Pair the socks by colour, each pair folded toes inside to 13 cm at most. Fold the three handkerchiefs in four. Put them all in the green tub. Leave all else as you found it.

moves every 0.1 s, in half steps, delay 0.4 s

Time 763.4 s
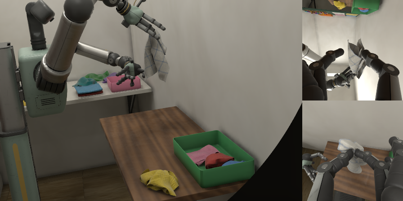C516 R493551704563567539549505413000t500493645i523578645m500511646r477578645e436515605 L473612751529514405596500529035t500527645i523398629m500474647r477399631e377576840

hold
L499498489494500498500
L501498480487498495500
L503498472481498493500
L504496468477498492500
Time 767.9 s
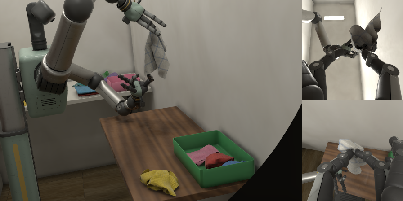C516 R493546704563567539549505413000t500493645i523578645m500511646r477578645e434514606 L479601715525429434594500535035t500527645i523398629m500474647r477399631e409623813

L502484484
L501484480t500499500e517490490
L505488474
L508490471
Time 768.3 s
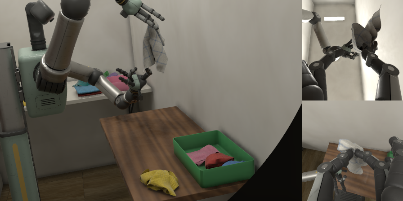C516 R493541704563567539549505413000t500493645i523578645m500511646r477578645e433512607 L478595715525430433594500535034t500527645i523398629m500475647r477399631e409620815

L508494469
L507496473
L503498482
hold
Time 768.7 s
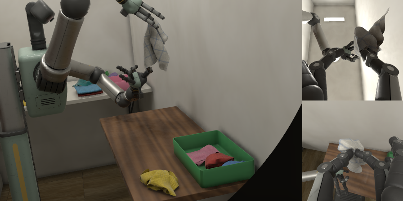C516 R493540704563567539549505413000t500493645i523578645m500511646r477578645e433512607 L479592710525431433594500535033t500526645i523398629m500475647r477399631e413618812

hold
hold
hold
hold
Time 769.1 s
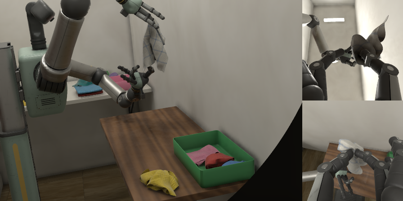C516 R493540704563567539549505413000t500493645i523578645m500511646r477578645e433512607 L481591705525430433594500535033t500526645i523398629m500475647r477399631e415619809

R497498503 L498500501
hold
hold
hold
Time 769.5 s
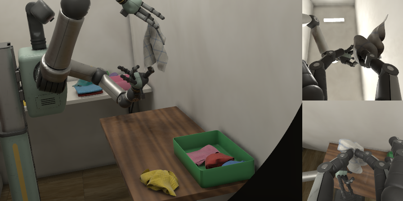C516 R493540704563567539549505413000t500493645i523578645m500511646r477578645e433512607 L481591705525431433594500535033t500526645i523398629m500475647r477399630e415619809

hold
hold
hold
hold
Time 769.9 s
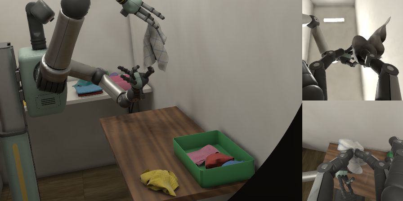C516 R493540705563567539549505413000t500493645i523578645m500511646r477578645e433512607 L481592706525431433594500535033t500526645i523398629m500475647r477399631e415619809

hold
hold
hold
hold
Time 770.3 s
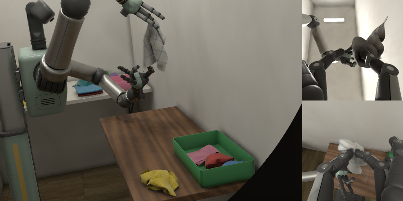C516 R493540704563567539549505413000t500493645i523578645m500511646r477578645e433512607 L481592705525431433594500535033t500526645i523398629m500475647r477399631e415619809

hold
hold
hold
hold
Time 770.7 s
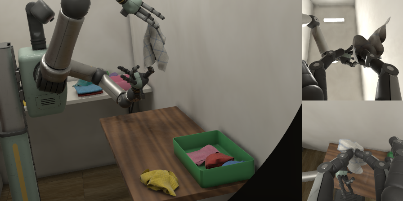C516 R493540704563567539549505413000t500493645i523578645m500511646r477578645e433512607 L481592705525431433594500535033t500526645i523398629m500475647r477399631e415619809

hold
Lt500496500m500504500r500499499
Lt500494500m500505500
Lm500505500
Lt500494500m500505500r500498498
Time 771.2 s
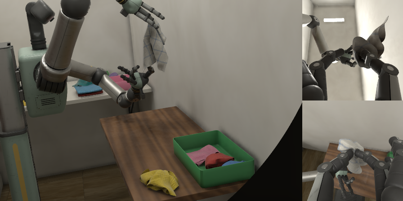C516 R493540704563567539549505413000t500493645i523578645m500511646r477578645e433512607 L481592705525431433594500535033t500526645i523398629m500475647r477399630e415619809

Lt500495500m500505500
Lt500495500m500505500
Lt500495500m500505500
Lt500495500m500506500
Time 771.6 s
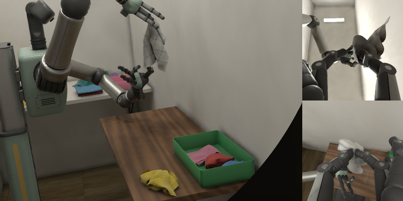C516 R493540704563567539549505413000t500493645i523578645m500511646r477578645e433512607 L481592705525431433594500535022t500520645i523398629m500481647r477400631e415619809

Lt500495500m500506500
Lt500495500m500506500
Lt500495500m500506500
Lt500495500m500506500
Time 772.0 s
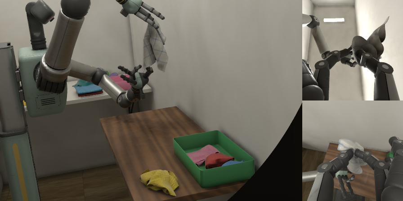C516 R493540704563567539549505413000t500493645i523578645m500511646r477578645e433512607 L481592705525431433594500535010t500515645i523398629m500487647r477400631e415619809

Lt500495500m500506500
Lt500494499m500507499
Lt500493499
Lt500494497i500500501m500509496r500498498
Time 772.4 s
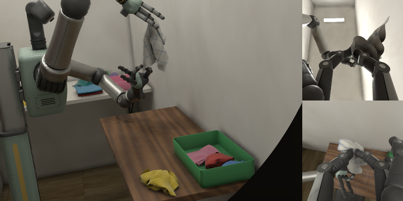C516 R493540704563567539549505413000t500493645i523578645m500511646r477578645e433512607 L481592705525431433594500535000t500510645i523398629m500493647r477400631e415619809

Lt500491496i500503503m500514494r500500499
Lt500488494i500506505m500519491r500504503
Lt500489495i500506505r500506505
Li500506505r500505504
Li500506505r500503502
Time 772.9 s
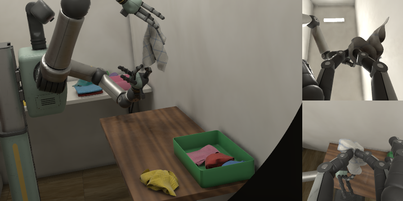C516 R493540704563567539549505413000t500493645i523578645m500511646r477578645e433512607 L481592705525431433594500535000t500508646i523398629m500493649r477400632e415619809

Li500507505r500503502
Li500507505
R499498496 L498496501504500501500i500506504r500503502
R502500486501498502500 L497494505509500504500i500505503
